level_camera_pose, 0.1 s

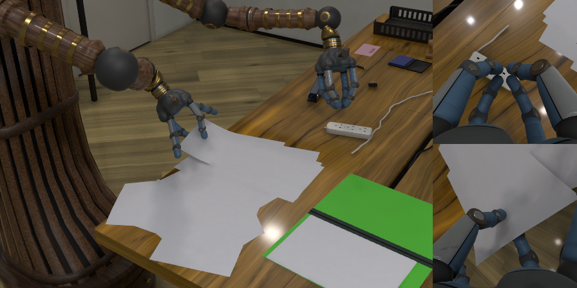R -74 963 1622, 64 73 -26, -67 69 28, 2, tips 0 -10 179, 146 0 157, 0 12 180, -146 0 158. L 384 887 1684, 11 81 -58, -60 -41 -69, 15, tips 0 17 179, 17 0 179, 0 -17 178, -17 0 179. Base. Camera 998, -1 52 85, 100 2 0
R481741655564573474433569528002t500500500i500500500m500500500r500500500 L596722671511581442440459431015t500500500i500500500m500500500r500500500 B500500500

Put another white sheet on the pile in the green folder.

R482740655563573474432568528000t500505500i499500500m500493501r499500500
